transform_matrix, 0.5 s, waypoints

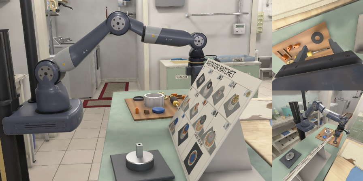R 697 -43 974, 0 1 -100, -2 -100 -1, 76. Base. Camera 377 -1206 1269, 5 97 -23, 100 -6 -3
matrix: 1.000 -0.019 0.000 0.697 -0.019 -1.000 0.012 -0.043 -0.001 -0.012 -1.000 0.974; gripper: 0.076
base: 0.000 0.000 0.000

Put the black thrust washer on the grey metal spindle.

matrix: 1.000 -0.019 0.004 0.693 -0.019 -1.000 0.009 -0.041 0.003 -0.009 -1.000 0.901
